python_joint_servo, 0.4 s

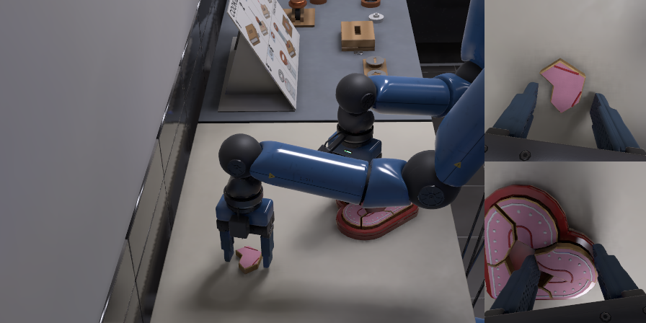R joints -35 -1 112 0 -111 156, 360 -23 42, 0 0 -100, 85 -52 0, 65. L joints -6 21 80 0 -101 84, 560 162 28, 0 0 -100, -98 21 0, 64. Torso joints 707. Base. Camera 421 1297 1014, 10 -82 -56, -100 -8 -6
right.servo_j([-0.602, -0.021, 1.952, -0.002, -1.930, 2.719])
right.gripper.move(0.065)
left.servo_j([-0.111, 0.368, 1.397, 0.001, -1.768, 1.467])
left.gripper.move(0.064)
torso.move(0.707)
base.move(0.000, 0.000, 0.000)

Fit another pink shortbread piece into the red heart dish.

right.servo_j([-0.604, -0.027, 1.930, -0.002, -1.901, 2.720])
right.gripper.move(0.062)
left.servo_j([-0.109, 0.368, 1.383, 0.001, -1.755, 1.465])
left.gripper.move(0.048)
